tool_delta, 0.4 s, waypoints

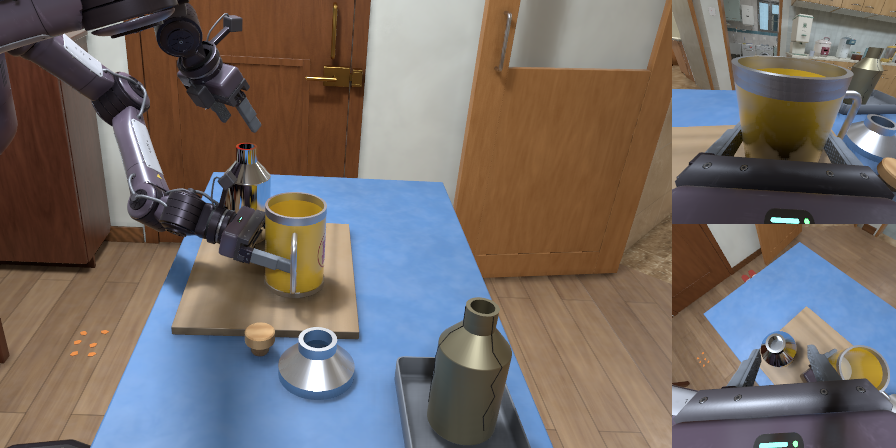R -156 337 1047, 36 81 46, 79 0 -62, 66. L -44 530 925, 96 21 -16, -17 0 -99, 102. Base. Camera 613, 2 46 89, 100 -5 0

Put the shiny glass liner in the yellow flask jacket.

R501482528501501498500 L500500500500500500490 B500500500
